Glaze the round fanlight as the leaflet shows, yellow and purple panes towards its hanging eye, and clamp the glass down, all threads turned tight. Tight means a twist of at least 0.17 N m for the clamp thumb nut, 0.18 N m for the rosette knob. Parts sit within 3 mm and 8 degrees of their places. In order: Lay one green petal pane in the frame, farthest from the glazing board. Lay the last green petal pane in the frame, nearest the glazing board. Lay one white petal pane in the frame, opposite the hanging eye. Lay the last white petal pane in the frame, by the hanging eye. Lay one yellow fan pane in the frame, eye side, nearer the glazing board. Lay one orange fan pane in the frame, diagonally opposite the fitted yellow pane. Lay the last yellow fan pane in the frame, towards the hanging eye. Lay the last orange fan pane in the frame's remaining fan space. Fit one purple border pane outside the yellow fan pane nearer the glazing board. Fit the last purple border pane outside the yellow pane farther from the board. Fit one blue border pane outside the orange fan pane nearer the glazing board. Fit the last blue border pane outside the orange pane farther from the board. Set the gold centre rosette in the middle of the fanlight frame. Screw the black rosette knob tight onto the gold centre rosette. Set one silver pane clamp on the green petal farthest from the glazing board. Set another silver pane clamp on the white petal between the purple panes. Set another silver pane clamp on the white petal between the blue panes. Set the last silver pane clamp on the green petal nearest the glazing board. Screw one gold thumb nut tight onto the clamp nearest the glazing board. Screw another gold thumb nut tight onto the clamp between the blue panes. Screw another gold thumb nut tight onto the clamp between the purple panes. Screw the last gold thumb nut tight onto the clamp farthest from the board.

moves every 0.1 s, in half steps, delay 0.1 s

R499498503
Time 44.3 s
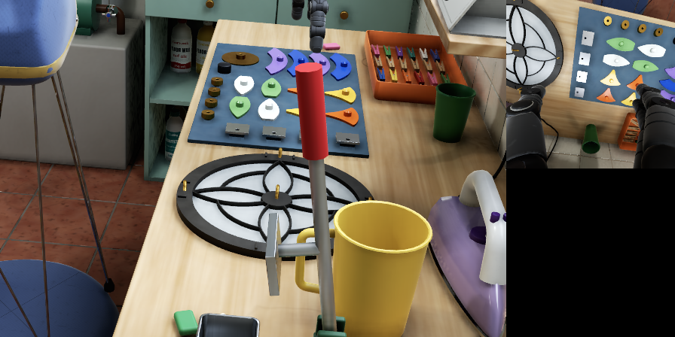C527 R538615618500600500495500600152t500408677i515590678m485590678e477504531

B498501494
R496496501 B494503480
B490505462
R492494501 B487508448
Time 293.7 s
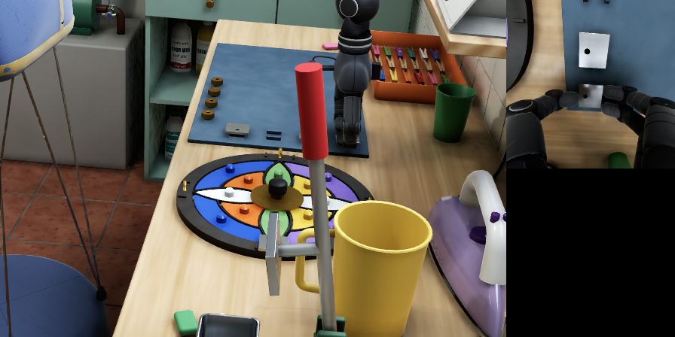C527 R560666609506600500507500600033t500472659i515527660m485528660e480541541

Rt500498500i500500501m500496500
Rm500496501
Rt500500499i500499499m500499500
Rt500504498i500497498m500499499
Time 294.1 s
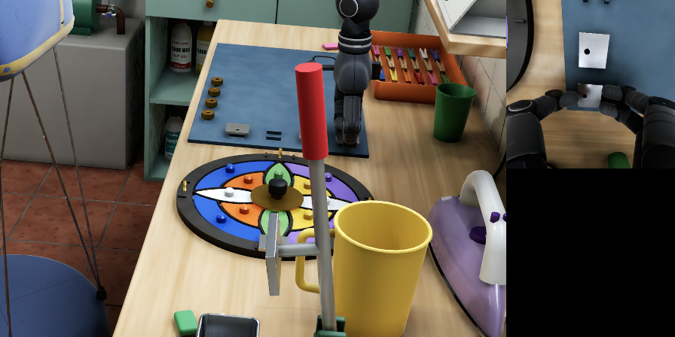C527 R560666609506600500507500600032t500470659i515526661m485524660e480541541

Rt500503499i500497499
Rt500504499i500497499m500498499
Rt500504499i500497500m500497499
Rt500505499
Rt500505498i500496499m500496498
hold
Rt500507497i500495499m500495498
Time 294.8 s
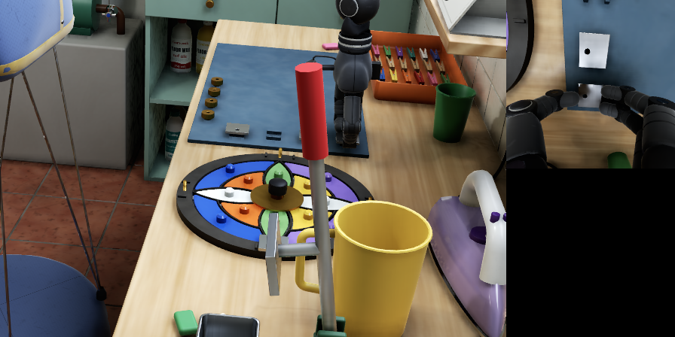C527 R560666609506600500507500600031t500471659i515525660m485525660e480541541

R498492501
R498480501
R498466501
R498454495500494500500e491474500
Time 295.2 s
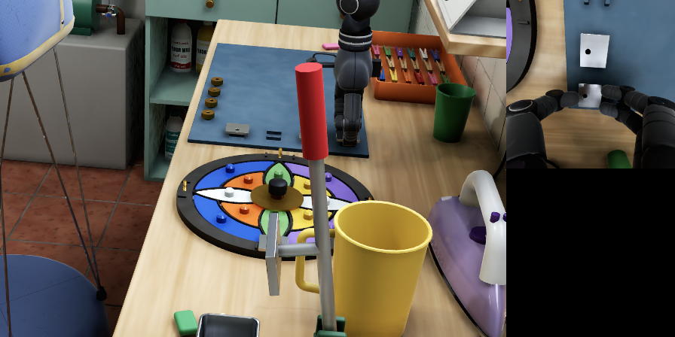C527 R560664609506600500507500600031t500472659i515525660m485525660e480540541

R498446481497484499500
R499454454497464499500
R497468427497446499500
R498480404496432500500e456476461
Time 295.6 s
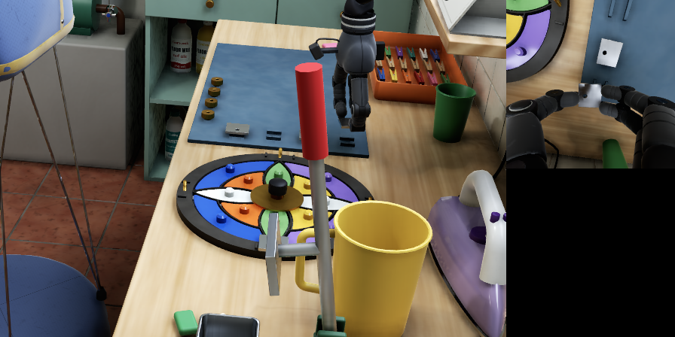C527 R560654601507600500488501599031t500472659i515525660m485525660e475533538

R499484395495424498500e455474463
R498488393492422497500e458480466
R498492393492420497500e458484464
R498498393493420499500e462488469
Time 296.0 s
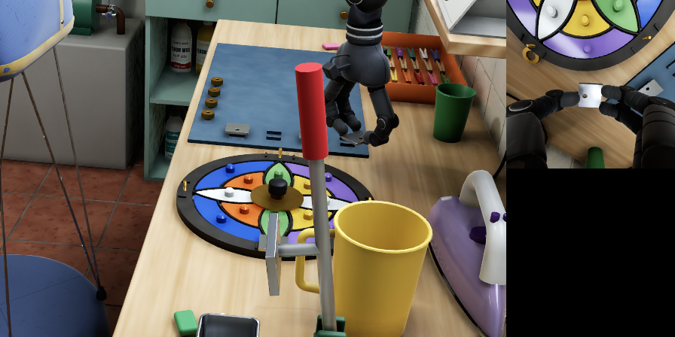C527 R560652579508600500438505578031t500472659i515525660m485525660e465528530

R496504394493422499500e465492472
R498508393492422497500e465514461
R497510401492426497500e468526459
R496520423493442499500e481534467
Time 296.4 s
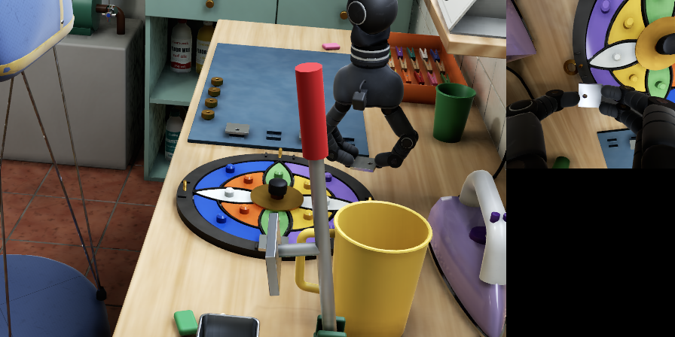C527 R560654556509600500405509531031t500472659i515525660m485525660e457526523

R497526451495462498500e490542474
R500526476497480497500e496546477
R499520492497492499500e502540486
R498508501e506528493
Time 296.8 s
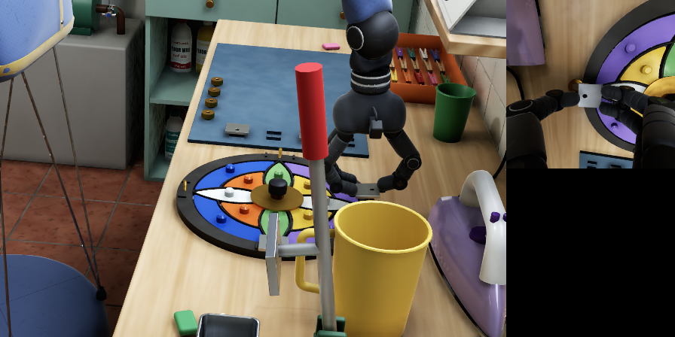C527 R560660546510599500401510506031t500472659i515525660m485525660e453533516

R498500505e506514499
hold
hold
hold
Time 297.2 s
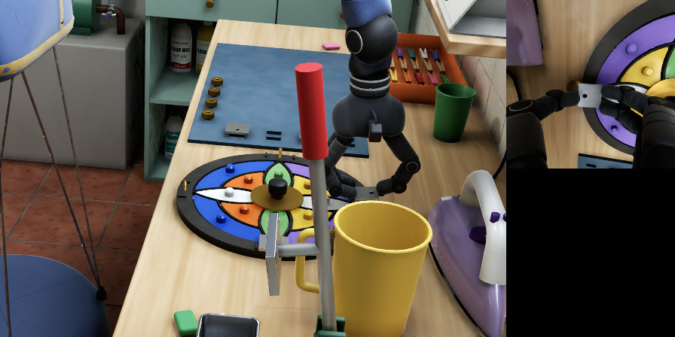C527 R560661546510599500401510506031t500472659i515525660m485525660e453536515

hold
hold
R499496503
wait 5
R498498505
Re501522493
R498500505500502500500
R497502503e500528491
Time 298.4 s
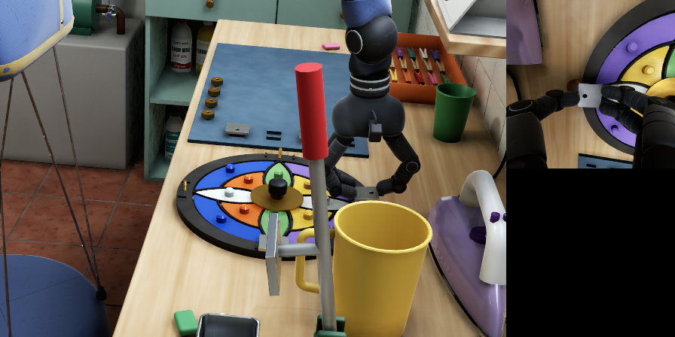C527 R560661546510599499401510506031t500472659i515525660m485525660e454537515

R497502503
R496504502i500494497
R499502503
R499502503
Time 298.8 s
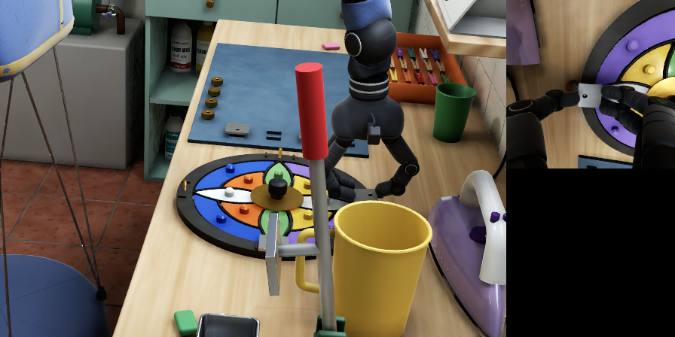C527 R560662546510599500401510507031t500472659i515525660m485525660e453540514

hold
hold
hold
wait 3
R498500501
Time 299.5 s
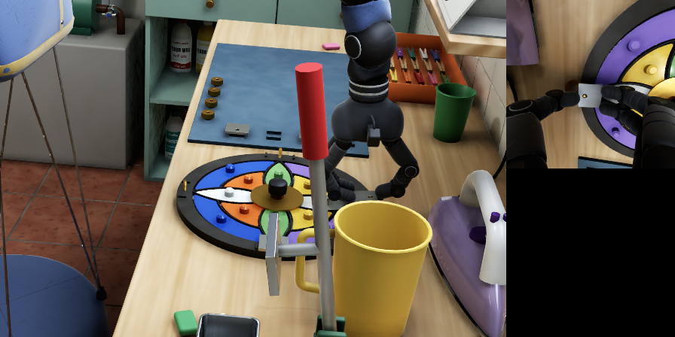C527 R560663547510599500401510507031t500472659i515525660m485525660e454541514

R498506501
R499510503
R499512503e504530494
R499510503e502536490
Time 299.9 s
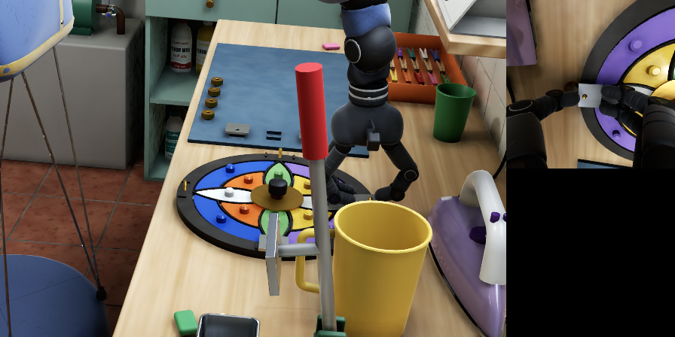C527 R560665547510599500401510507031t500472659i515525660m485525660e454542514

Re500530491
R498500501
hold
R499500503
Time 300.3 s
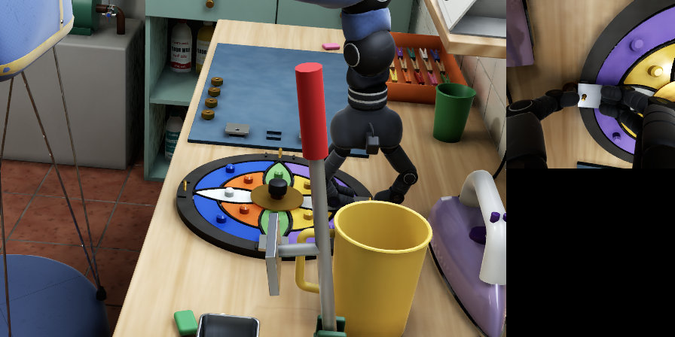C527 R560666546510600500401510507031t500471659i515524659m485524659e454546512

hold
Rt500506497i500496499m500497500
Rt500502499i500499500m500499500
Rt500499500i500501500m500501500
Rt500498500i500502500m500502500
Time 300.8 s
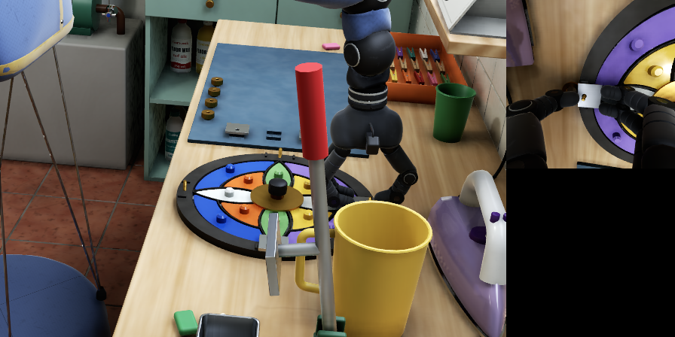C527 R560666546510600500401510507031t500471659i515524659m485524659e454546512

Rt500496500i500504500m500504500
Rt500495500i500505500m500505500
hold
Ri500504501m500504501
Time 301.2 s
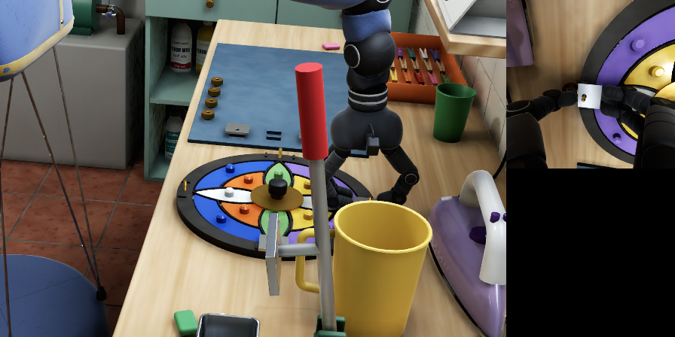C527 R560666546510600500401510507038t500467659i515528659m485528659e454546512

Ri500503501m500503501
Ri500503501m500503501
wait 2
R499488503
R499476503
R498456505500502500500t500501499
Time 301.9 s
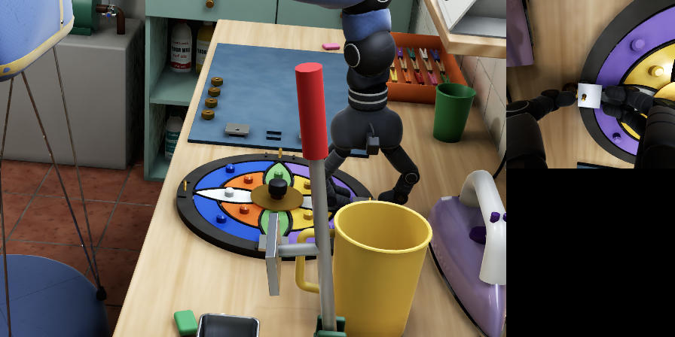C527 R560666546510600500401510507043t500465659i515531659m485531659e454546512

R495444513500508500500i500499500m500499500
R490446537502524504500t500502499
R482458563503544507500
R477470589505562511500
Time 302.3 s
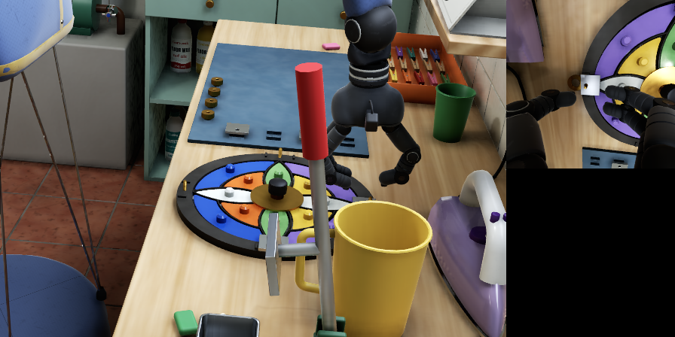C527 R559656550509600500402509515042t500466658i515531660m485531660e453542513

R474480604504572514500t500501500
R471488612503576512500
R471492610501576508500
R470496608502576504500
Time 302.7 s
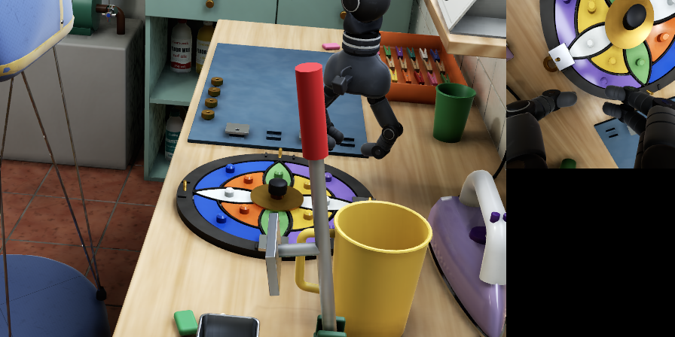C527 R554652570502600500421502561041t500467658i515531660m485531660e460543518

R471500605501572502500
R472506603501570502500
R474508602501570502500e538508535
R474512597501568502500e538498540
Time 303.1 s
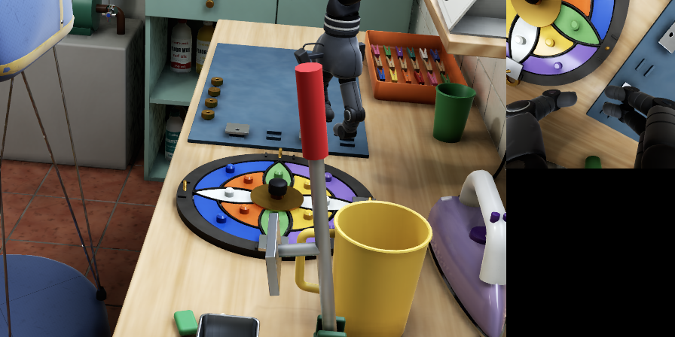C527 R548652592501600500464501593040t500467658i515531660m485531660e467546524

R478518582500556500500e531496534
R482528561502542499500e524494529
R488528532503522501500e513490518
R494520511e504490509
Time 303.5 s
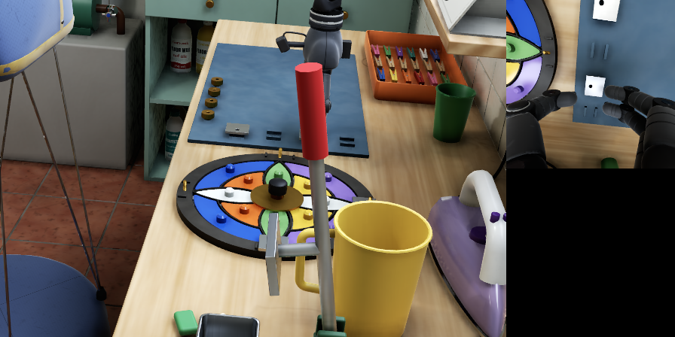C527 R543657609501600499505501600040t500467658i515531660m485531660e474544532

R498510501
R498500501500500500500
hold
hold
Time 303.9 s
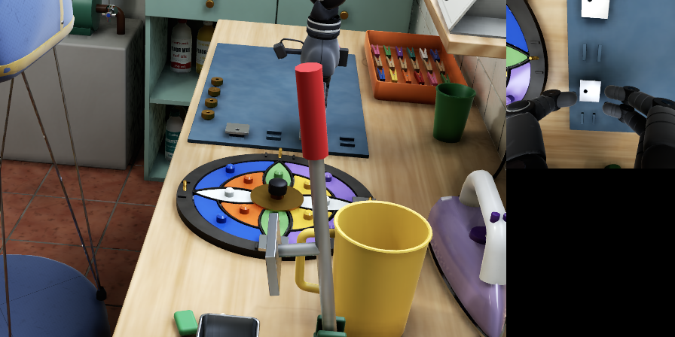C527 R543660610500600500508500600040t500467658i515531660m485531660e475543533

hold
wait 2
R499502503e500498500
R499508503e502492504
R498514501e502490505
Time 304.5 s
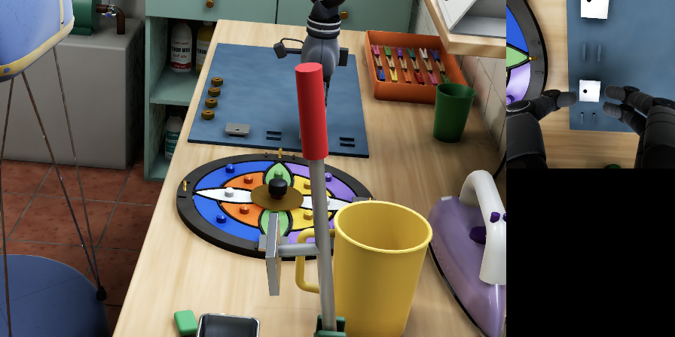C527 R543661610500600500508500600040t500467658i515531660m485531660e475542533

R498518501e502494505
R498516501e503504503
R499512503e502508499
R499506503e501508497
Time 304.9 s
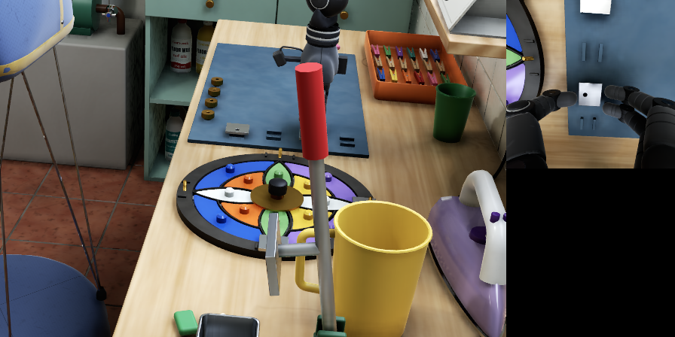C527 R543664610500600500508500600040t500467658i515531660m485531660e475540535

R499504503e501506497
hold
hold
Rt500504500i500496500m500496500
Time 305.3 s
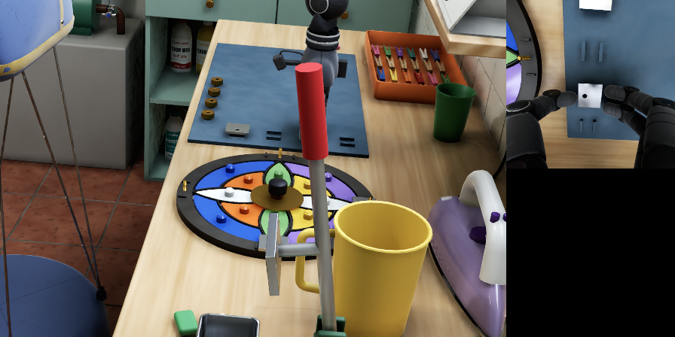C527 R543666610500600500508500600040t500467658i515531660m485531660e476541535

Rt500505500m500495500
Rt500505500i500496500
Ri500496500m500495500
Rt500503500i500496500m500495500
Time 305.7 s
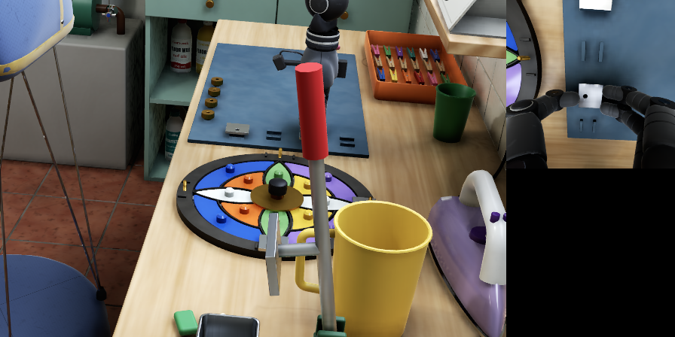C527 R543666610500600500508500600032t500472659i515527660m485526660e476541535

Rt500498500i500496500m500501500
R498498501500500500500t500500499i500499500m500499500
Rt500503498i500498499m500498499
Rt500506497i500497498m500496498
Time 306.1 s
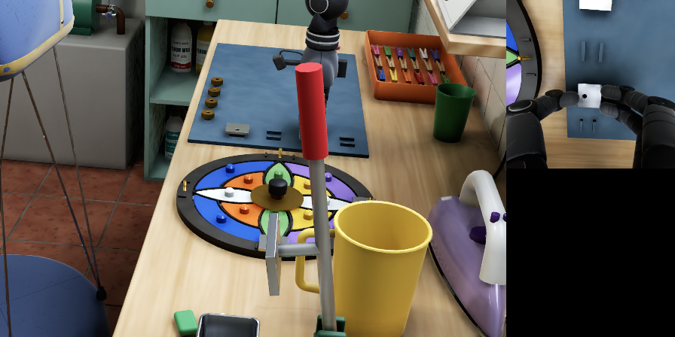C527 R543666610500600500508500600031t500471659i515525660m485526660e476541535

Rm500496498
Rt500507497i500495498m500494498
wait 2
R499496503
R499492503
R499480503
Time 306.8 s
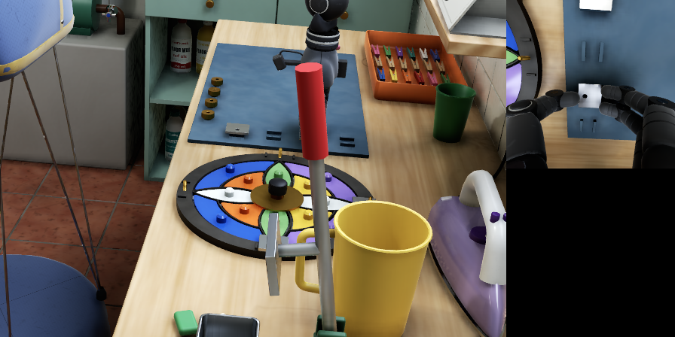C527 R543666610500600500508500600031t500471659i515525660m485525660e475541535

R496468502
R492456497500504500500
R486448489500512500500
R467452467500528500500e459482464
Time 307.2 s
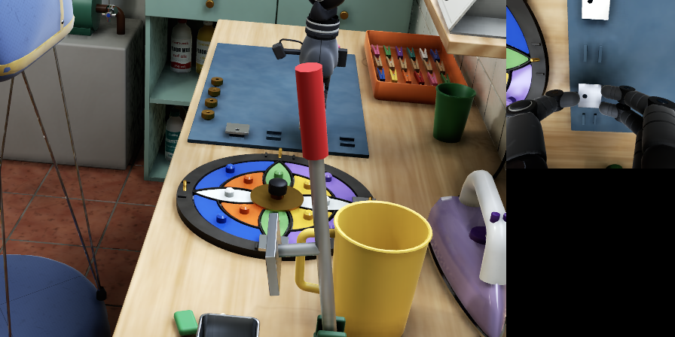C527 R542659609500600500510500600031t500471659i515525660m485525660e474538534

R447464445500542500500e443484447
R429476427500556500500e426474439
R421482417498566501500e417480432
R415486413499570503500e408502423
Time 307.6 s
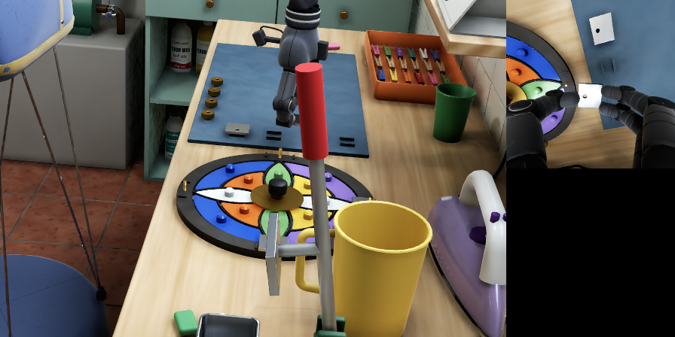C527 R530653596501600500543499590031t500471659i515525660m485525660e462533524

R415488413501570502500e403518421
R416494411501570502500e400524424
R416500411498570501500e397530428
R414504412498572501500e395536433
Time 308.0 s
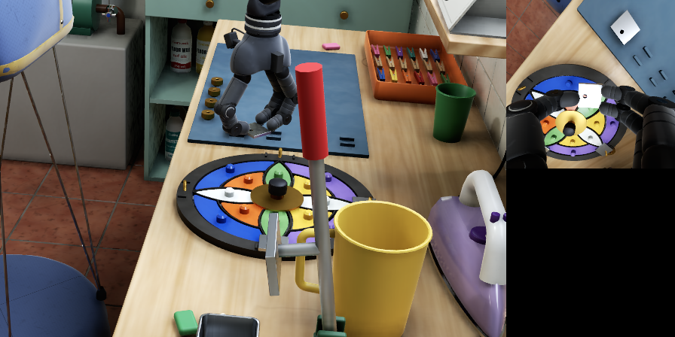C527 R512651577501600500582499557031t500471659i515525660m485525660e441534507

R417506414499568503500e396538440
R421512417499566503500e396542444
R426518424499560503500e402546452
R447522445498544501500e428540467
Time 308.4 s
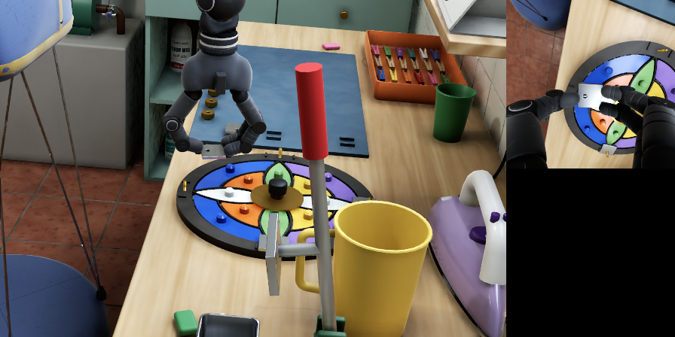C527 R495654559501600500599499510031t500471659i515525660m485525660e417542493

R466526469498528501500e459528481
R485524487
R495516498498504501500
R498506501498500501500
